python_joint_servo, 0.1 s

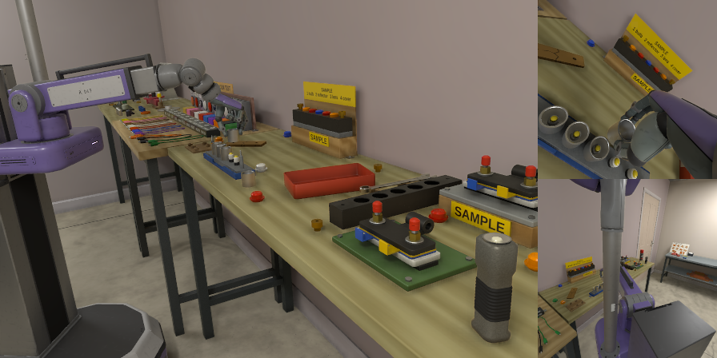R joints 2 95 58 22 -65 -38, 672 58 115, 0 1 -100, 84 54 1, 32, tips 15 23 122, 24 69 123, 6 70 123, -8 29 64, -17 31 56. Torso joints 668. Base. Camera 1025 -1361 387, -17 94 -29, 99 15 -8
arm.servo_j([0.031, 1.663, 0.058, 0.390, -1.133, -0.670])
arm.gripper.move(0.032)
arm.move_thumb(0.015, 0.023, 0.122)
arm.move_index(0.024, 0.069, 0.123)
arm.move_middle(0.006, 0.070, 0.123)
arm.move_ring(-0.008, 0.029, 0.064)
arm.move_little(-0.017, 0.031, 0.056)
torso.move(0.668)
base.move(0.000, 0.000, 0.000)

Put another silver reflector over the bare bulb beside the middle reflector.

arm.servo_j([0.099, 1.650, 0.059, 0.421, -1.150, -0.742])
arm.gripper.move(0.017)
arm.move_thumb(0.017, 0.043, 0.116)
arm.move_index(0.022, 0.060, 0.121)
arm.move_middle(0.006, 0.059, 0.120)
arm.move_ring(-0.008, 0.029, 0.063)
arm.move_little(-0.017, 0.031, 0.057)
